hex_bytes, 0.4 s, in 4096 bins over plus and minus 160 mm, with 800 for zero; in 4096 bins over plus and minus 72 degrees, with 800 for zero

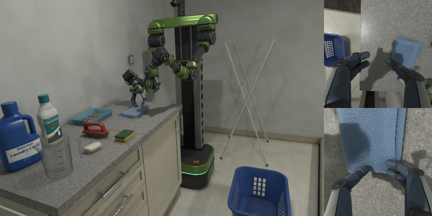R -202 466 1614, 1 98 -20, -89 9 44, 38, tips 0 -28 145, 12 27 146, -12 26 146. L -91 315 1425, -9 99 -7, -92 -5 39, 38, tips 0 28 146, 12 -27 147, -12 -27 146. Camera 1372, -2 30 95, 100 7 0

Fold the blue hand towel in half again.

8487F566F800800800B298008008008008008008008008007FF77F7DF800800800B35800800800800800800800800800
